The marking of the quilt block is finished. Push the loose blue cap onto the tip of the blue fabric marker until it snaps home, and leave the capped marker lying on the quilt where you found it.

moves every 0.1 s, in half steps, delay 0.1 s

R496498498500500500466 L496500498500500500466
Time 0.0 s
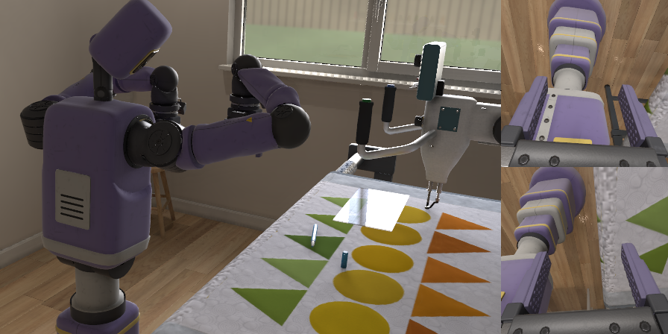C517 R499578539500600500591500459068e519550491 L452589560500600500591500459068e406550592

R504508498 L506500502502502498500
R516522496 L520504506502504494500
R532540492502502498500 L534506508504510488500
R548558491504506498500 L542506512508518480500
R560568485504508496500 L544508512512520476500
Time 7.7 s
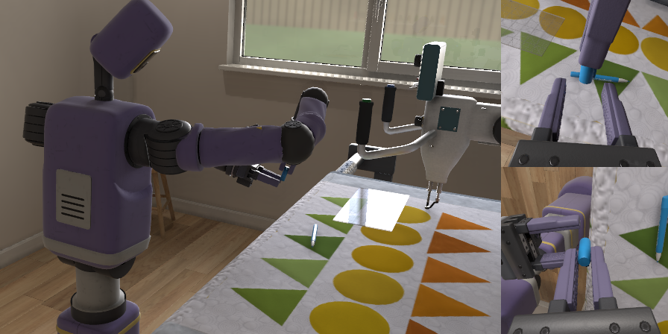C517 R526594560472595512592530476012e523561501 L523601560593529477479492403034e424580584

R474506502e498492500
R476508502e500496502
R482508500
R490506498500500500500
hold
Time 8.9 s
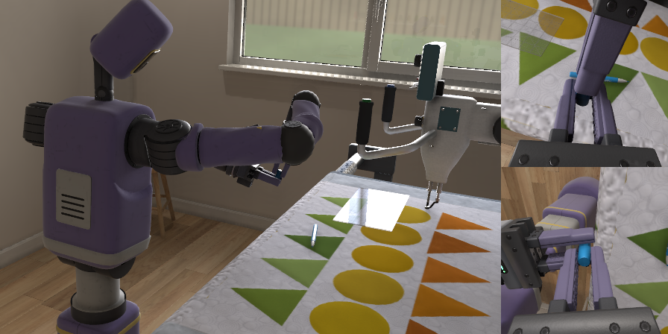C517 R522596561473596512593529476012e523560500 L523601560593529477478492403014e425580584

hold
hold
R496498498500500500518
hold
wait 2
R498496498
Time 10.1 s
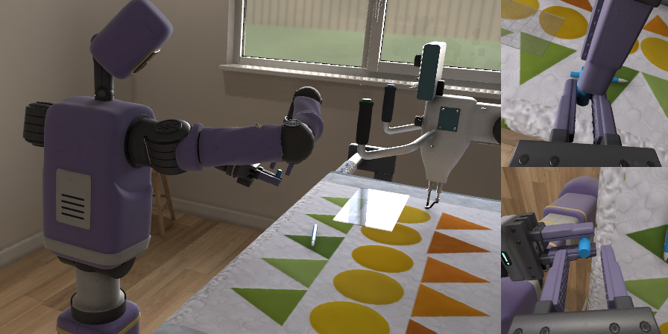C517 R523593560473596512593529476030e523560501 L523601560593529477479493403014e425580584

R514482484496496496500 L496500474518506490500
R520494476492496494500 L496500470530508484500
R524506472490496492500 L496500470538510480500
R526516470488496492500 L496498470542512478500
R524522470488494492500 L496498470544514476500
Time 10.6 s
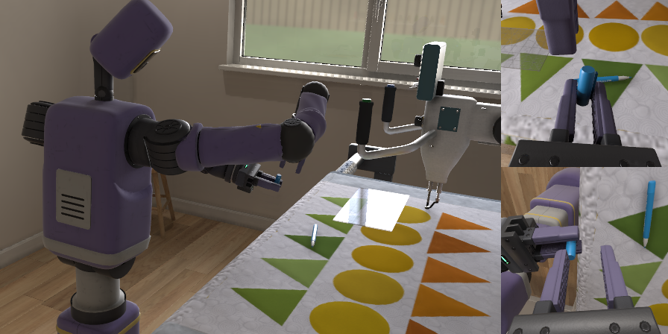C517 R529592555478597505595523478030e523559500 L523601553595522477473521406014e425587581

R522524470488494490500 L496500470544512476500
R522526472490494490500 L494500468542512476500
R520528472490494492500 L494500468544512478500
R520528472488496492500 L496500468544512478500
R520528474488496492500 L496500470542512478500
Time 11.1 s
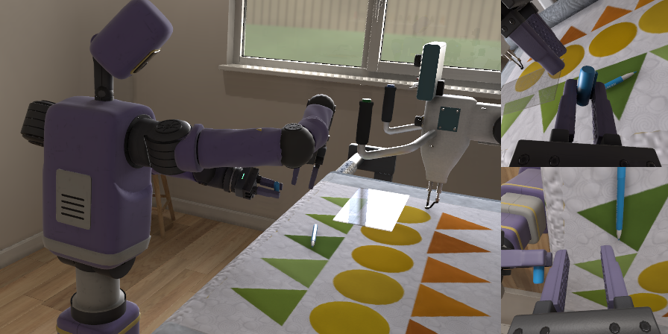C517 R536599547485599494597513481030e523561498 L523601544596511473472564429014e425593577

R518530474490494492500 L496500470544512476500
R518530474490494490500 L494500468544514476500
R516530476488496490500 L494500468544514478500
R514530478490496492500 L496500470542512478500
R510530482492496494500 L496500470542512476500
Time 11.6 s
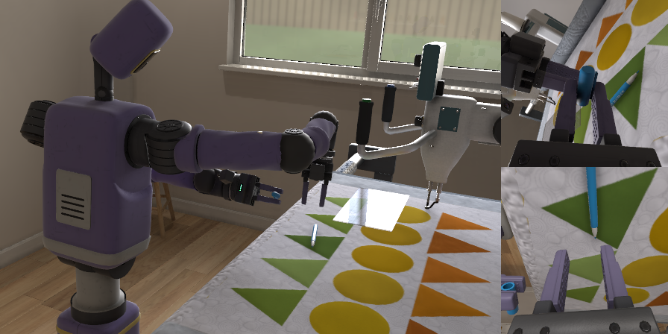C517 R542609540494598482599504485030e523564497 L523602536593504464483592466014e426596574

R506528486494496494500 L494500468544512476500
R502524490496498496500 L494502468544512478500
R498518492 L494500470540512480500
R496514494 L496500472532510484500
R496510498 L496500472522506488500
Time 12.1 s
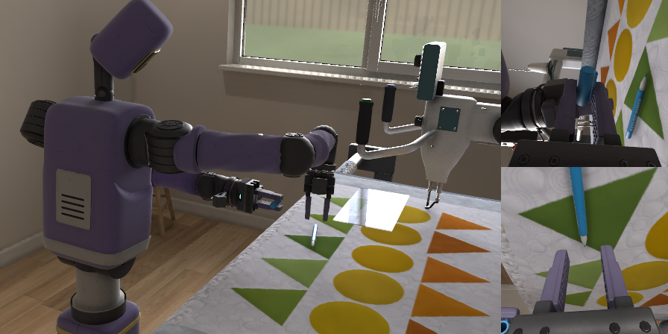C517 R544616537497598478599500487030e523565496 L523603528589501454502600506014e428598571

R496506498 L494500478512502492500
L494498490506502496500
hold
hold
hold
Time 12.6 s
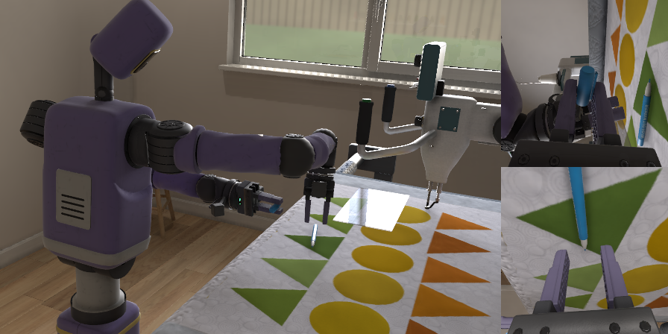C517 R544617537497598478599500487030e523566496 L522603524588501452507599515014e429598569

hold
hold
L498498500
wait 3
R498508504
R498518508500502500500
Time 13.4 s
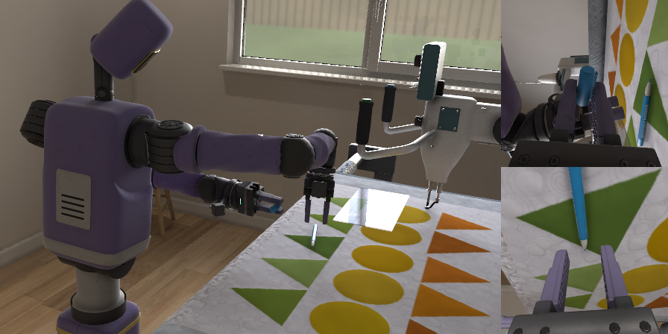C517 R544618537497598478599500487030e523566496 L523603524588501452507599515014e429598569

R496526512500506500500
R496534514500508498500
R496534510e504502526
R496528502
R496520498
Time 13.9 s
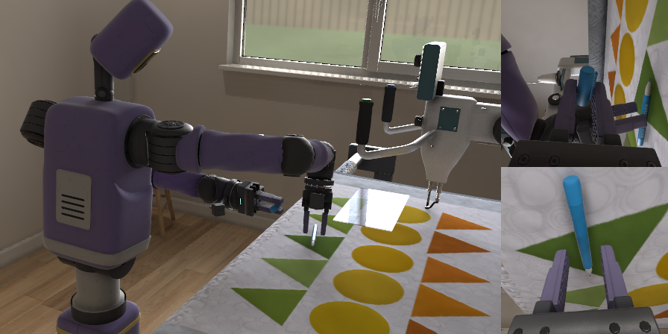C517 R544627541497597478598499482030e523567501 L523603524588501452507599515014e429598569

R496514494
R496506496
hold
hold
R498498498500500500490
R498498498500500500490
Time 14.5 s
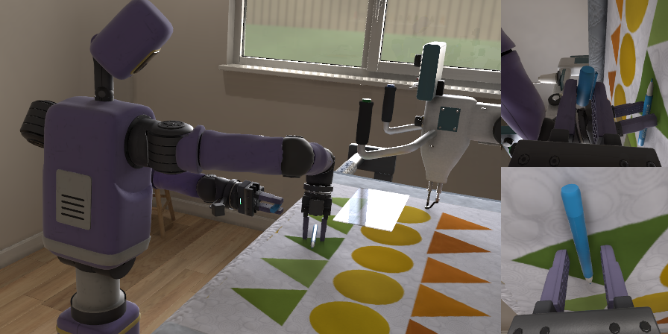C517 R544629540497598478598499482030e523567501 L523603524588501452507599515014e429598569

R496498498500500500490
R496498498500500500490
R496498498500500500490
R496498498500500500490
R496498498500500500495
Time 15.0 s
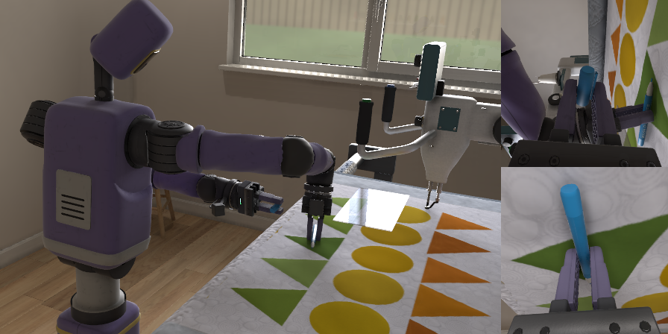C517 R544629540496597478598500483010e523567501 L523603524588501452507599515014e429598569

R496498498500500500495
R498498498500500500495
hold
hold
hold
R496480502502502500500
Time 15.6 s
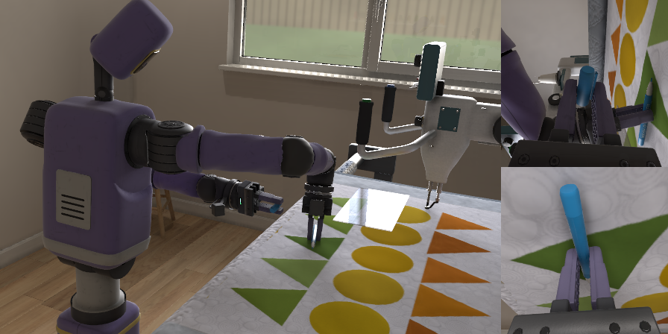C517 R544629540496597478598500482009e523567501 L523603524588501452507599515014e429598569

R494460504504504500500
R488440508508510504500
R482426514514518510500
R470420520518524514500
R456422524520526514500
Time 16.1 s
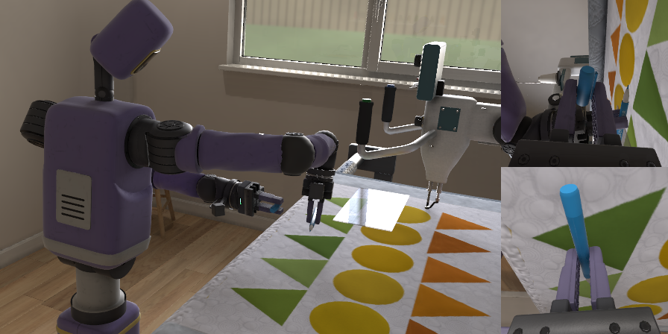C517 R543617542491599485597505475009e523565498 L523603524588501452507599515014e429598569

R444430517520526514500
R440442503518522514500
R454466485512512508500
R470490476504504504500
R482500482
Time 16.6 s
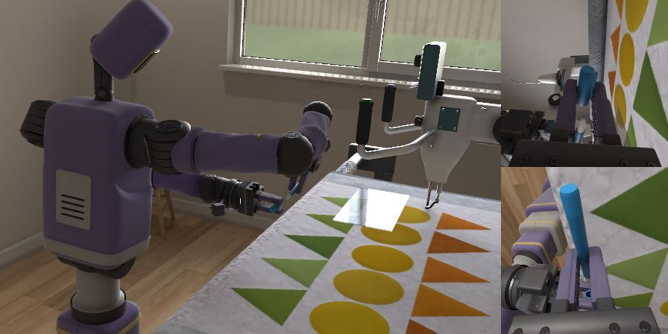C517 R530601545480598505589520458009e521564490 L523603524588501452507599515014e429598569

hold
hold
hold
R494498490498500500500
R490498482496500502500
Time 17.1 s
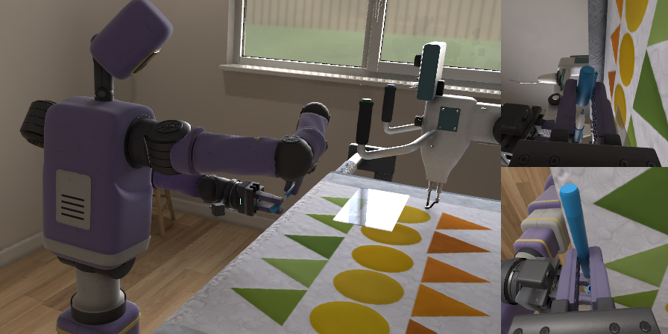C517 R528601543479598505588521458009e521565488 L523603524588501452507599515014e429598569

R486500478
R484504476
R486504476
R486502478
R488500482
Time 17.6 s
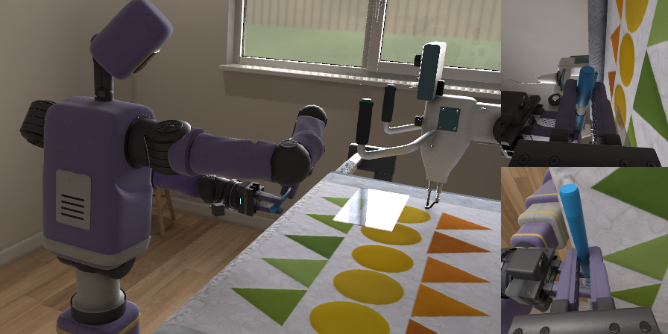C517 R526602537478598503588521457009e519566483 L523603524588501452507599515014e429598569

R490500486
R490500488
R490500488
hold
hold
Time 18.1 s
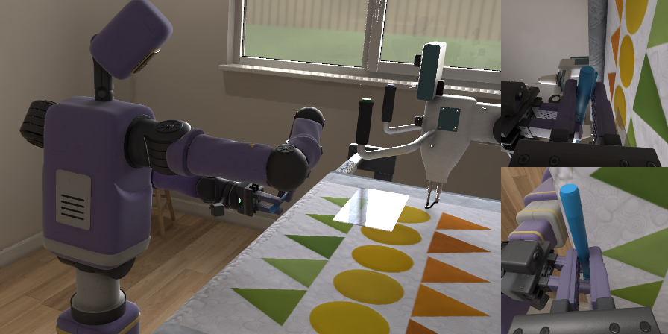C517 R524602534479598504588521457009e518567479 L522603524587501452507599515014e429598569

hold
R496500498
R498500500
R498498502
R498498504
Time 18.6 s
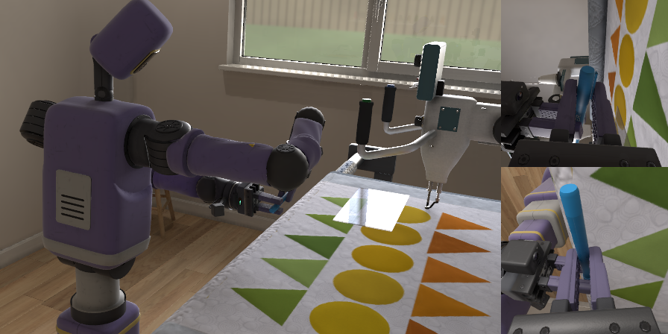C517 R524602534478597503588521457009e518567480 L523603524588501452507599515014e429598569

hold
hold
L496498498500500500500
hold
L496498498500500500520
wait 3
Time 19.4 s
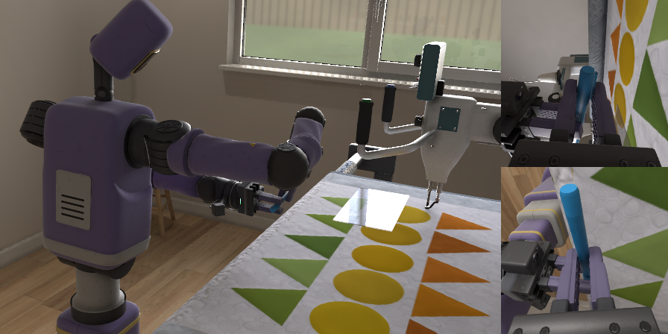C517 R525603535478597503588521457009e518567481 L523603525588501453507599515015e429598569

hold
hold
R500498498 L494498500
R510498492 L484498506
R524500486498498498500 L472498512
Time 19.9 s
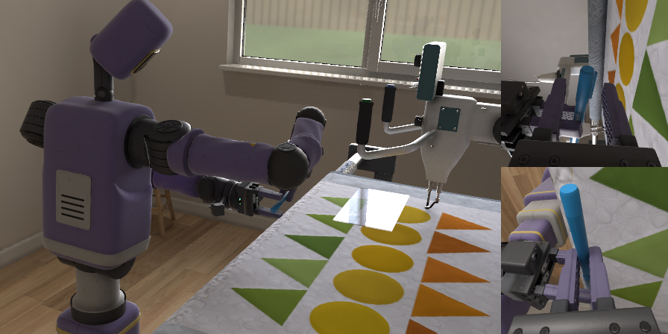C517 R525602535478597503588521457009e518567481 L522603525588501453507599515034e429598569

R546510489492492494500 L460498518
R560522499486484492500 L452496521
R558538523482478488500 L456496522
R548550541482476484500 L468498516
R534564538482476484500e513494576 L482498508e494502504
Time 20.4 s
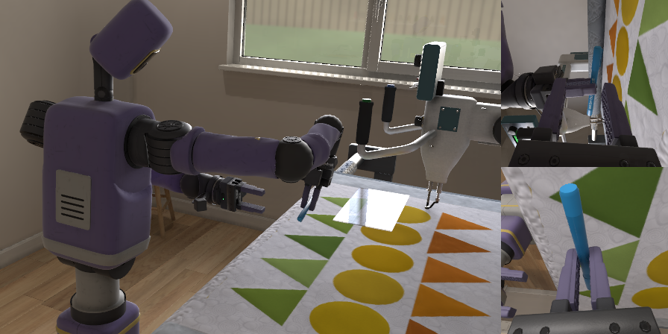C517 R539609536484598489594512468009e521566489 L512603530588501453506599515034e420598577

R522572524482478486500 Le500498502
R512564508488484490500
R502554498494490494500 L496498496
R496538496
R496524496500498498500
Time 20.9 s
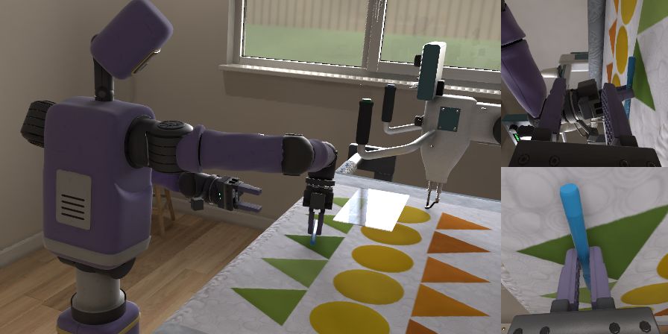C517 R544627541495597475598501481009e523567502 L511603531588501453507599515034e419598579

R496510496
hold
hold
R496498498500500500519
hold
hold
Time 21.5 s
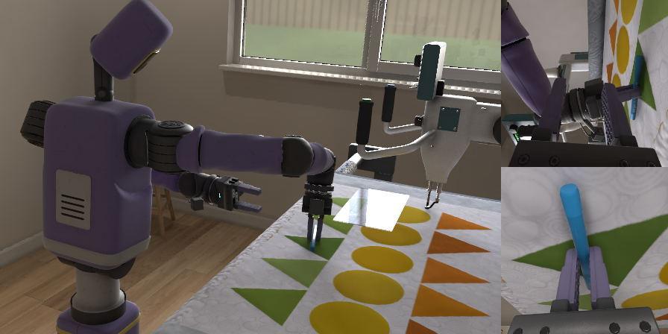C517 R544629540495597476598500482011e523568502 L511603531588501453507599515034e419598579

hold
R496496500
R498486502
R498470506
R498448508
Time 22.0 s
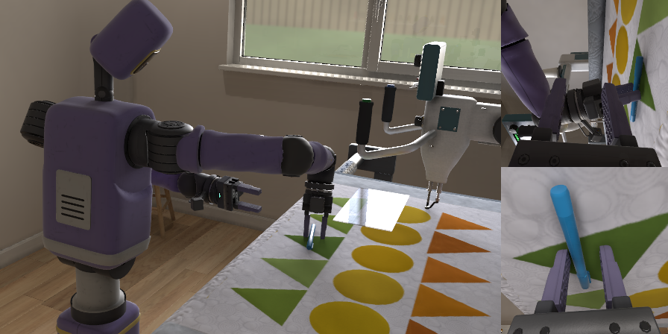C517 R544627541495597476598500482028e523567503 L511603531588501453507599515034e419598579

R498432510
R498426508
R498430506
R498444506
R496462504
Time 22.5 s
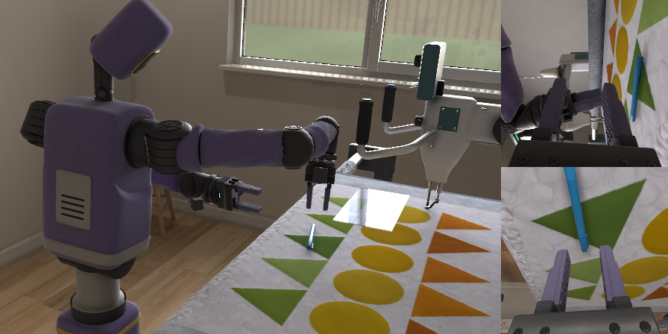C517 R545610543495597476598500482028e523563503 L511603531588501453507599515034e419598579

R496480500
hold
hold
hold
hold
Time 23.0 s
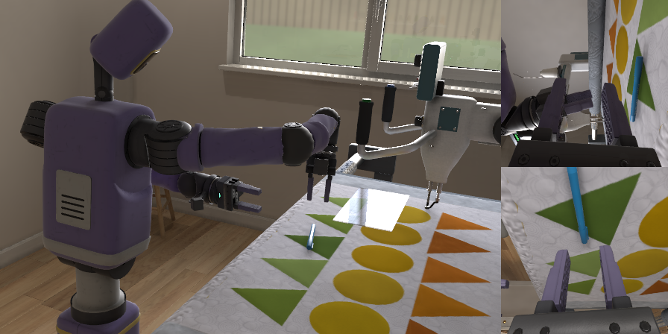C517 R545606544495597476598500482028e523562504 L511603531588501453507599515034e419598579

hold
hold
hold
hold
hold
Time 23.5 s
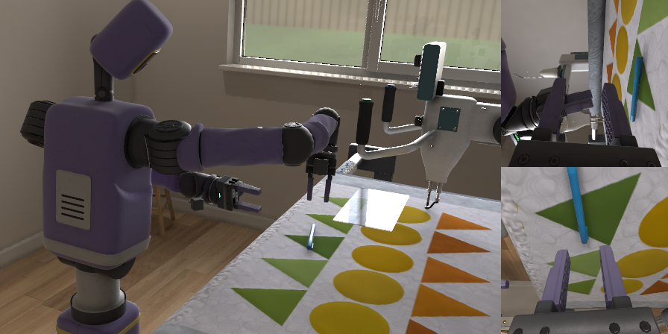C517 R545606544495597476598500482028e523562504 L511603531588501453507599515034e419598579

done
